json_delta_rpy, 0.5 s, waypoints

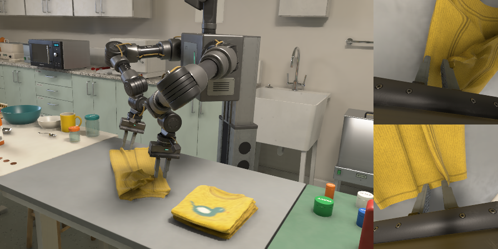R 410 -32 794, 25 1 -97, 97 0 25, 24. L 319 320 794, 14 0 -99, 99 0 14, 22. Base. Camera 542 1487 1318, -25 -93 -27, -97 25 3

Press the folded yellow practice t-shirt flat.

{"right": {"position": {"x": -18.6, "y": 0.0, "z": 47.0}, "rotation": {"roll": -0.3, "pitch": 10.2, "yaw": 0.0}, "grip": 0.30}, "left": {"position": {"x": -14.8, "y": -16.3, "z": 42.1}, "rotation": {"roll": 0.1, "pitch": 14.9, "yaw": -0.1}, "grip": 0.29}, "base": {"forward": -0.1, "left": 0.0, "turn_left": 0.0}}
